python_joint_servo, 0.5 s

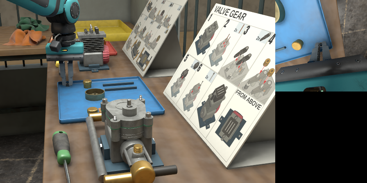R joints -56 0 112 0 67 -30, 385 473 20, 0 0 -100, -100 8 0, 9. Camera 395 -604 373, 19 92 -35, 98 -20 0
arm.servo_j([-0.970, 0.005, 1.961, -0.001, 1.176, -0.516])
arm.gripper.move(0.009)

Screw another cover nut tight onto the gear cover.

arm.servo_j([-0.850, -0.089, 1.946, 0.001, 1.285, -0.868])
arm.gripper.move(0.000)
